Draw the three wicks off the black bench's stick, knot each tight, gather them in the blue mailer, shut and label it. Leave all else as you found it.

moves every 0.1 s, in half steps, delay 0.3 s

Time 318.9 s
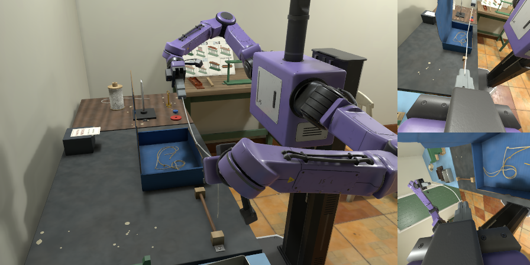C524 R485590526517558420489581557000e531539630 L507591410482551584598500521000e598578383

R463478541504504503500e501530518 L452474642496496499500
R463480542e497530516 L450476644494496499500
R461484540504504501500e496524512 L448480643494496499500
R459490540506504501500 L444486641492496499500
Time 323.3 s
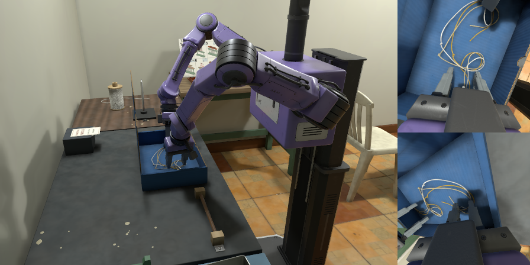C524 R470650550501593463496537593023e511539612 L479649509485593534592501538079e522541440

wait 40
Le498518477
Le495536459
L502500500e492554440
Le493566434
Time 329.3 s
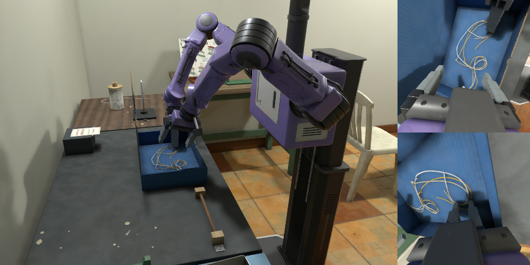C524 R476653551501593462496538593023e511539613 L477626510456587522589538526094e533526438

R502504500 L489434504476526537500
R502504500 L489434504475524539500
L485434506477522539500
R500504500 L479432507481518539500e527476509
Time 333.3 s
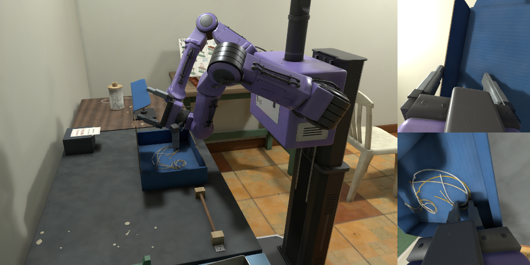C524 R477654551501593463496537593023e511539613 L452593517408463515461592493094e518548459

L498482502499500496500
L498464500502500490500
L496454499503500484500
L494452499505498472500
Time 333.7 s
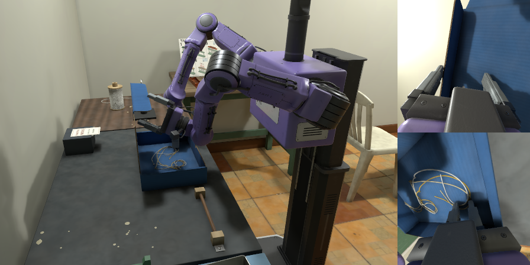C524 R476654551501593463496537593023e511539613 L451596517408463515462592492094e517550460

L494454499506498463500
L496462499508500463500
L498470500508500467500
hold
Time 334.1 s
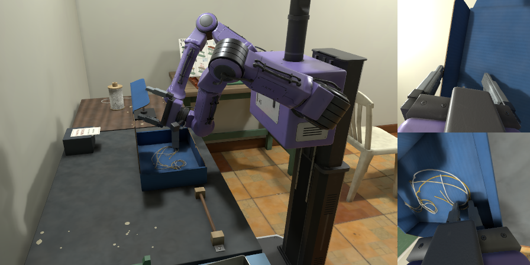C524 R476654551501593463496537593023e511539613 L451589517405473514472596494094e521540458

L498490500502500488500
hold
hold
L500500500
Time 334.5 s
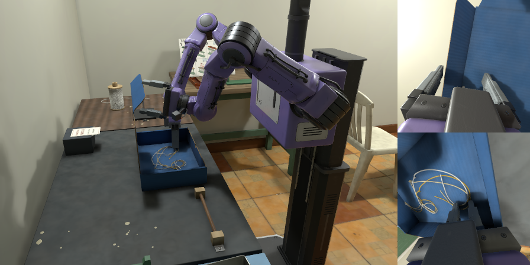C524 R476654551501593463496537593023e511539613 L451586517402486514486599497094e526533456

hold
L502500500500500498500
L508500499503500494500
L520500499506500489500
L541498497509500479500
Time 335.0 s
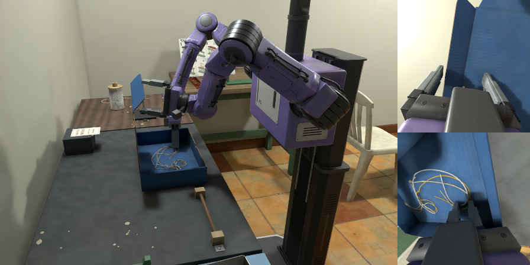C524 R476654551501593463496537593023e511539613 L451585517402487514487599497094e526532455

R498500500498500500500 L560498494515500472500
R498492502498496502500 L569496489518498462500e533464447
R497480504495492503500 L568498481521498457500
R495462505492486509500 L556496471522498455500
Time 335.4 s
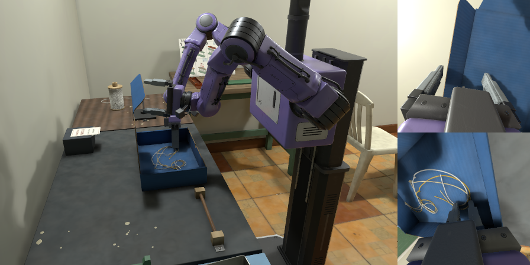C524 R476654551501593462496538593023e511539613 L456585517401495514495600501094e528529453

R495444507488480512500 L543496460522500453500
R492430509485474516500 L530496454522500453500
R492422511485470516500 L523496449522500453500
R490420513485468518500 L519496448522500453500
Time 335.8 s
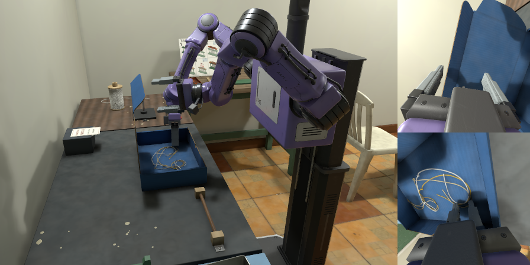C524 R476650551501591459490540591023e514539617 L465585513402515513517598512094e534524442

R488418512483468517500 L519496448522502453500
R490418513483468517500 L519494446522502453500
R490416513483468517500 L521494449524502453500
R490418514485468518500e550540551 L521494449524500453500e556514420
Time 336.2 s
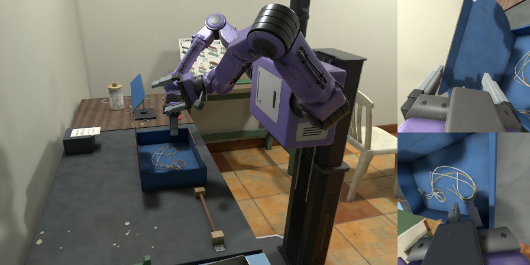C524 R474638553500588452472546584023e524541628 L468584505409537516540589523094e542522428

R487420516485468520500 L519496446524500455500
R480430523484468522500 L515502444525502460500
R472440532482468525500 L510508437526504464500
R460452544481468527500e527570535 L505518430529506470500
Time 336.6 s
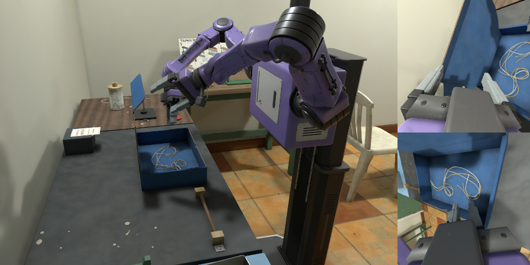C524 R473625555500583445454549574023e532547636 L471584497420556522560573532094e551524415

R451462553481466531500e519584532 L498526425532508477500
R444468560480466533500e510584524 L495532420534508481500
R441472563482466536500e507572517 L493534418533508483500
R440472567482468536500e501546508 L494536416533508485500
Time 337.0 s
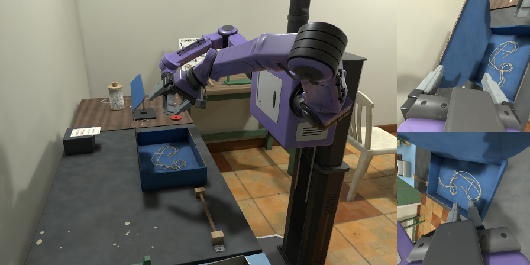C524 R468617561499578437436548560023e536557641 L472585488431565533572557540094e557532403

R440472567482468536500e494520501 L496534416533508485500
R440472567482468536500 L496534416533508485500
R441472565480468535500 L496534416533508485500
R437474561480468535500 L491536419531508485500
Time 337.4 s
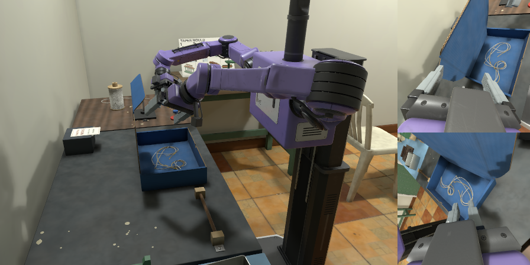C524 R459613571497571429419540543023e537566643 L471591475438563547578543545094e564546391

R436474554480468537500 L486536425531508483500
R429476539482470538500 L472538437532510481500
R419480521481472539500 L456540450534510479500
R411486499481474539500 L438544468534512477500
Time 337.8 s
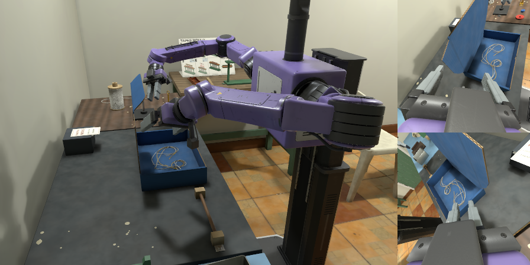C524 R450608580498562422407528525023e532563641 L470596463446559560583528548094e570558385

R407490485484478538500 L428544482532512479500
R420494479487482532500 L432536493525510482500
R440496480490488525500 L447526499519506485500
R466498486493494517500 L467514501511504492500
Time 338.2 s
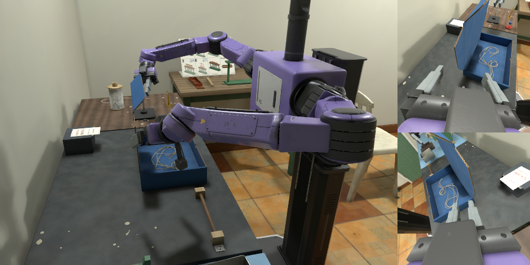C524 R437606582498554416401510509023e521560633 L463602457456554572588510546094e564563386

hold
R494498497497500504500
hold
hold
